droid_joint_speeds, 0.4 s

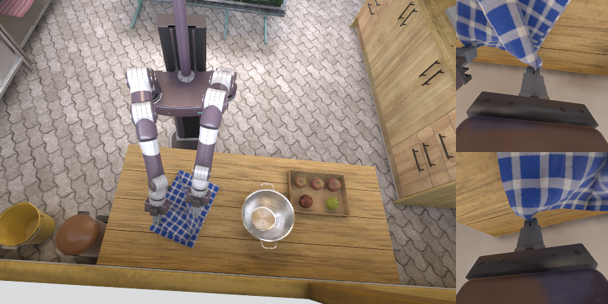R joints -8 41 41 50 -37 21 55, 668 -152 81, 53 -14 -84, 27 96 1, 2. L joints -16 49 5 78 0 13 0, 659 23 143, 54 -15 -82, 27 96 0, 2. Torso joints 712. Camera 868 51 1208, -42 12 -90, 9 99 9

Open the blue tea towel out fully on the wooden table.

[0.00, 0.00, 0.04, -0.03, -0.02, 0.00, 0.03, 0.99, 0.00, 0.01, 0.00, 0.00, 0.00, -0.02, 0.00, 1.00, 0.016]
